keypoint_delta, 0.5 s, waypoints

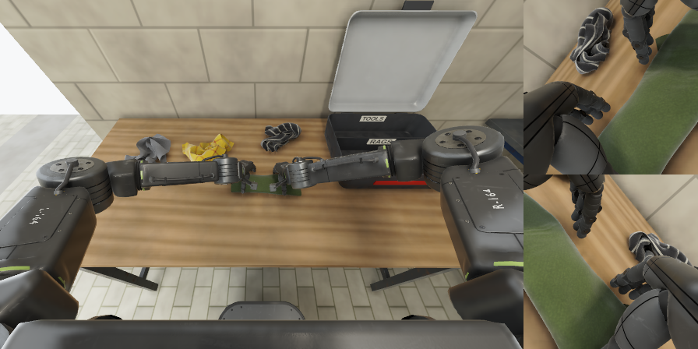R 66 572 412, -1 100 5, -28 -6 96, 81, tips 13 -11 103, 18 88 105, 3 89 105, -11 90 102, -24 88 86. L -49 573 420, 1 100 5, -34 5 -94, 81, tips 12 11 103, 17 -89 104, 4 -90 105, -10 -90 102, -23 -88 86. Base. Head 0 52. Camera 603, 0 79 61, 100 0 0

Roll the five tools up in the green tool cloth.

R500516500t500500501i500502500m500500500r500500500l500500500 L501515500500501501500501500t500500500i500500500m500499500r500500499l500500500 B500500500
